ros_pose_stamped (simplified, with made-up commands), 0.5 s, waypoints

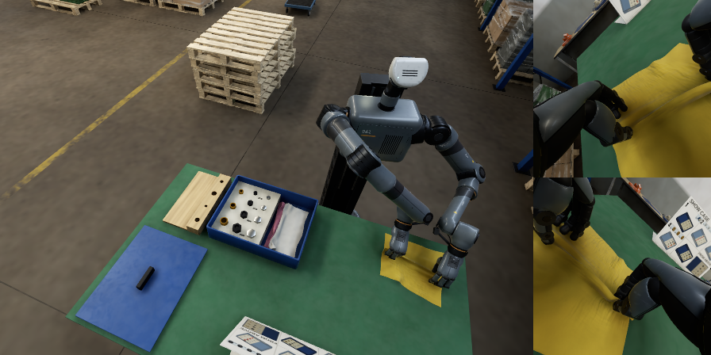R 468 115 857, 2 0 -100, 97 -25 2, 0, tips 16 32 124, 24 48 124, 6 49 124, -13 47 121. L 541 264 859, -5 2 -100, -94 33 6, 29, tips 17 -26 123, 26 -74 126, 6 -68 124, -15 -69 121. Base. Camera 1079 -400 1985, -65 -5 -76, -11 99 3
right_pose: {position: {x: 0.4676, y: 0.1154, z: 0.8572}, orientation: {x: 0.789, y: 0.614, z: 0.005, w: 0.007}}
right_gripper: {position: 0.0000}
right_thumb: {thumb_x: 0.0162, thumb_y: 0.0322, thumb_z: 0.1239}
right_index: {index_x: 0.0235, index_y: 0.0477, index_z: 0.1240}
right_middle: {middle_x: 0.0056, middle_y: 0.0492, middle_z: 0.1244}
right_ring: {ring_x: -0.0126, ring_y: 0.0471, ring_z: 0.1210}
left_pose: {position: {x: 0.5412, y: 0.2641, z: 0.8590}, orientation: {x: 0.578, y: -0.815, z: -0.023, w: 0.015}}
left_gripper: {position: 0.0289}
left_thumb: {thumb_x: 0.0166, thumb_y: -0.0256, thumb_z: 0.1233}
left_index: {index_x: 0.0260, index_y: -0.0741, index_z: 0.1259}
left_middle: {middle_x: 0.0056, middle_y: -0.0679, middle_z: 0.1243}
left_ring: {ring_x: -0.0145, ring_y: -0.0686, ring_z: 0.1208}
base: {forward: 0.0000, left: 0.0000, turn_left: 0.000}

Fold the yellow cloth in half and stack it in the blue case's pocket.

right_pose: {position: {x: 0.4683, y: 0.1151, z: 0.8549}, orientation: {x: 0.789, y: 0.614, z: 0.004, w: 0.007}}
right_gripper: {position: 0.0003}
right_thumb: {thumb_x: 0.0175, thumb_y: 0.0434, thumb_z: 0.1209}
right_index: {index_x: 0.0235, index_y: 0.0429, index_z: 0.1221}
right_middle: {middle_x: 0.0056, middle_y: 0.0469, middle_z: 0.1232}
right_ring: {ring_x: -0.0131, ring_y: 0.0470, ring_z: 0.1211}
left_pose: {position: {x: 0.5269, y: 0.2727, z: 0.8526}, orientation: {x: 0.578, y: -0.815, z: -0.031, w: 0.020}}
left_gripper: {position: 0.0235}
left_thumb: {thumb_x: 0.0167, thumb_y: -0.0256, thumb_z: 0.1235}
left_index: {index_x: 0.0250, index_y: -0.0627, index_z: 0.1236}
left_middle: {middle_x: 0.0056, middle_y: -0.0681, middle_z: 0.1243}
left_ring: {ring_x: -0.0148, ring_y: -0.0686, ring_z: 0.1208}
base: {forward: -0.0001, left: 0.0000, turn_left: 0.000}
